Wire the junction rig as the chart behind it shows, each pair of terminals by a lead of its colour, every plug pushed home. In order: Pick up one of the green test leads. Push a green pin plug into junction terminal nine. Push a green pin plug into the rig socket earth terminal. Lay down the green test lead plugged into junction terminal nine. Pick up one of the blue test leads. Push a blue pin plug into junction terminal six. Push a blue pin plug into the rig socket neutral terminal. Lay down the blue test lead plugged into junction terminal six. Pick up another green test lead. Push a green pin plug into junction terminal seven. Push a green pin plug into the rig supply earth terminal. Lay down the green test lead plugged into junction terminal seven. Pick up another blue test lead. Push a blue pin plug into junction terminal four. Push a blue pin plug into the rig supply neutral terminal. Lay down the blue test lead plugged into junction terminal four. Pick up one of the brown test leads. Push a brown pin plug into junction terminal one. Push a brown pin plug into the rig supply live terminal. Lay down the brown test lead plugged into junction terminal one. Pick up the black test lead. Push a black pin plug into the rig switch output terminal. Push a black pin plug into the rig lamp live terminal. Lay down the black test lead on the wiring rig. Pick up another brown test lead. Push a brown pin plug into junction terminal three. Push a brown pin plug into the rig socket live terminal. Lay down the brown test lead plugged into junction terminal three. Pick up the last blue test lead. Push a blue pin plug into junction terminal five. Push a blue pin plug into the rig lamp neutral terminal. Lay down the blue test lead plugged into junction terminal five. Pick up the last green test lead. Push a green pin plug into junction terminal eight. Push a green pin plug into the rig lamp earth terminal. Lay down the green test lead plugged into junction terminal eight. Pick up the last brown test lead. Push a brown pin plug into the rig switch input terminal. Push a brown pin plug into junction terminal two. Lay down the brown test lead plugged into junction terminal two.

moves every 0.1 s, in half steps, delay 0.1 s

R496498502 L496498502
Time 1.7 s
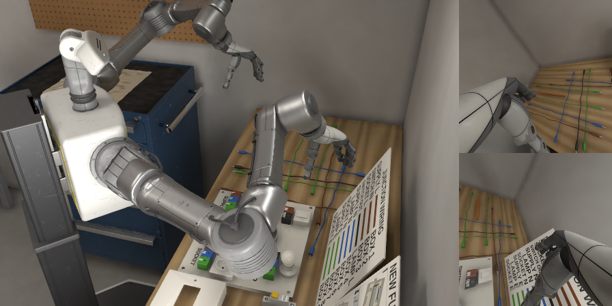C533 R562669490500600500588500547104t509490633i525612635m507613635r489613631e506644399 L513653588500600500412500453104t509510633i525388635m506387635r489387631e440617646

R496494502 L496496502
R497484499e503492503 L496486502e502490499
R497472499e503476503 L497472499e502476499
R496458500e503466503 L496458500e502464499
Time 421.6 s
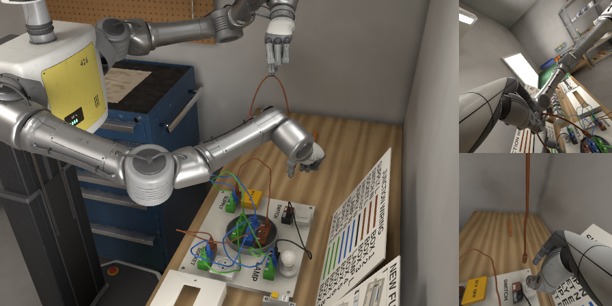C533 R547685509479593529581500559014t515529634i516572636m507547580r489543571e457636443 L530617521495594466514534593000t519454624i519442624m507452568r488453560e498619627

Lt502483491
Lt502483491
Lt502483492
Lt502483492
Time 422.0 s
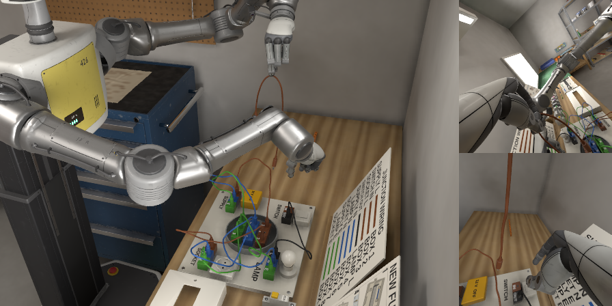C533 R547685509479593529581500559014t515529634i516572636m507547580r489543571e457636443 L530617521495594466514534593000t519454623i519442624m507452568r488453560e498619627

Lt502483491
Lt502483491
Lt502483491
Lt502483492
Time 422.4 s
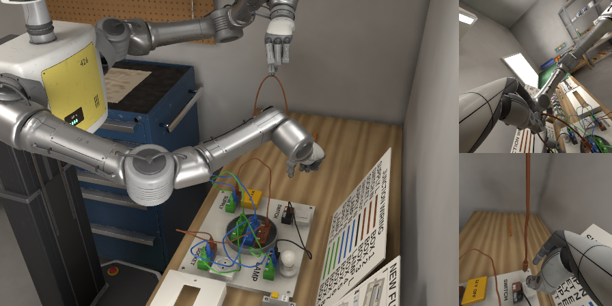C533 R547685509479593529581500559014t515529634i516572636m507547580r489543571e457636443 L530617521495594466514534593000t519454623i519442624m507452568r488453560e498619627

Lt502483492
Lt502483491
Lt502483491
Lt502483491
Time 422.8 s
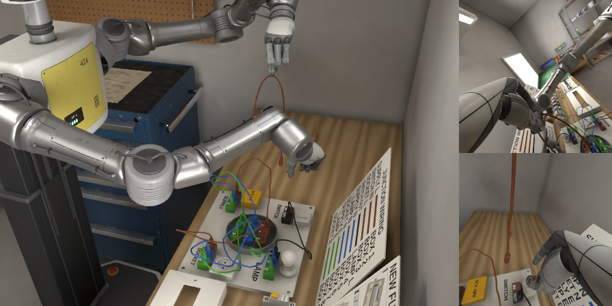C533 R547685509479593529581500559014t515529634i516572636m507547580r489543571e457636443 L530617521495594466514534593000t519454623i519442624m507452568r488453560e498619627

Lt502483492
Lt502483492
Lt502483491
Lt502483491
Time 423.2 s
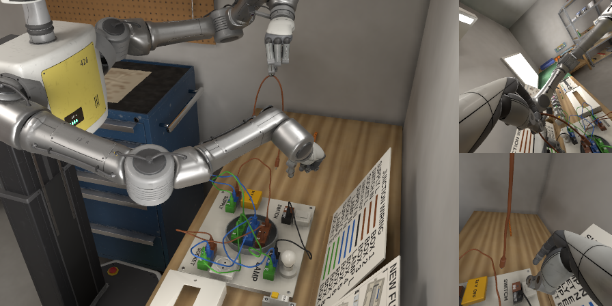C533 R547685509479593529581500559014t515529634i516572636m507547580r489543571e457636443 L530617521495594466514534593000t519454624i519442624m507452568r488453560e498619627

Lt502483491
Lt502483492
Lt502483492
Lt502483491
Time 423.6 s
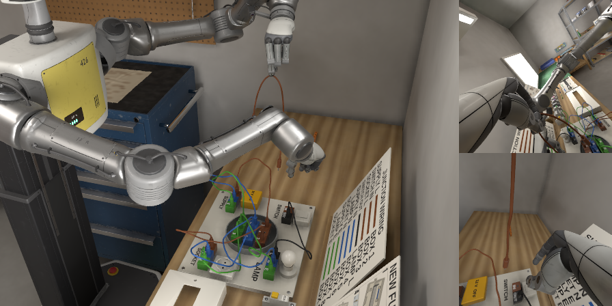C533 R547685509479593529581500559014t515529634i516572636m507547580r489543571e457636443 L530617521495594466514534593000t519454624i519442624m507452568r488453560e498619627

Lt502483491
Lt502483491
Lt502483492
Lt502483492
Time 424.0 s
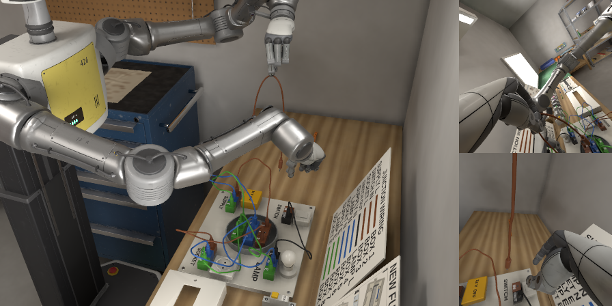C533 R547685509479593529581500559014t515529634i516572636m507547580r489543571e457636443 L530617521495594466514534593000t519454623i519442624m507452568r488453560e498619627

Lt502483491
Lt502483491
Lt502483491
Lt502483492
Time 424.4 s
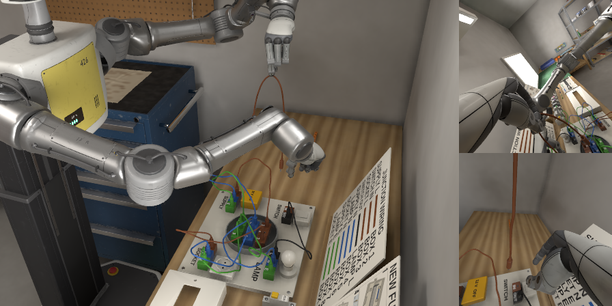C533 R547685509479593529581500559014t515529634i516572636m507547580r489543571e457636443 L530617521495594466514534593000t519454623i519442624m507452568r488453560e498619627

Lt502483492
Lt502483491
Lt502483491
R492496501t500498500i500503500 Lt502483491
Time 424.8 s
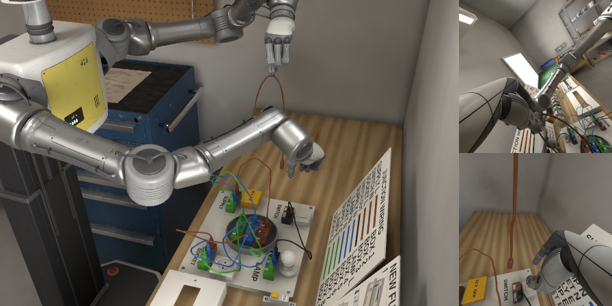C533 R547685509479593529581500559014t515529634i516572636m507547580r489543571e457636443 L530617521495594466514534593000t519454623i519442624m507452568r488453560e498619627

R481494512502498504500t499496500i500505500 Lt502483492
R469494524501498506500 Lt502483492
R459494537501500506500 Lt502483491
R458494540500500504500 Lt502483491
